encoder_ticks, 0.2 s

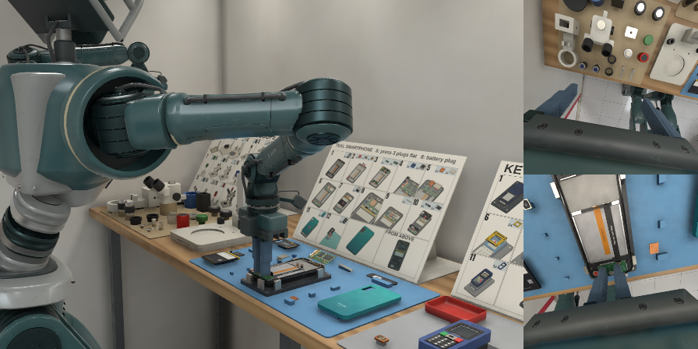R joints 99 50 -123 126 -100 66 -104, 346 -196 43, 0 0 -100, -1 -100 0, 13. L joints -6 110 19 105 113 -96 21, 365 430 295, 0 0 -100, 0 -100 0, 110. Torso joints 341. Base. Camera -278 -1026 415, 59 79 -17, 80 -60 1
3177,2617,654,3476,906,2798,869,13,1980,3302,2262,3243,3331,954,2284,110,341,0,0,2048

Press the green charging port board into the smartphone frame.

3183,2620,658,3479,913,2803,867,13,1980,3302,2262,3243,3331,955,2284,110,341,0,0,2048
